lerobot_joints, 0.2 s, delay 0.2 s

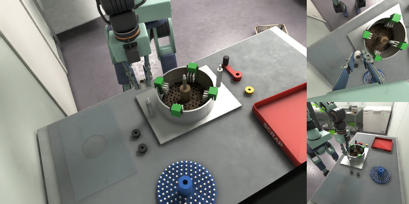R joints 11 26 16 99 -7 57 3, 520 14 1033, -1 1 -100, -7 100 1, 27. Torso joints 394. Base. Camera 1020 76 1578, -60 -5 -80, 11 98 -14
{"j1.pos": 11.1, "j2.pos": 25.7, "j3.pos": 15.9, "j4.pos": 99.0, "j5.pos": -7.4, "j6.pos": 56.7, "j7.pos": 3.1, "grip.pos": 19, "t1.pos": 393.7, "forward.pos": 0.0, "left.pos": 0.0, "turn_left.pos": 0.0}

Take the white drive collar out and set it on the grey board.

{"j1.pos": 14.2, "j2.pos": 31.2, "j3.pos": 12.6, "j4.pos": 100.0, "j5.pos": -7.9, "j6.pos": 50.1, "j7.pos": 2.7, "grip.pos": 13, "t1.pos": 393.7, "forward.pos": 0.0, "left.pos": -0.1, "turn_left.pos": 0.0}
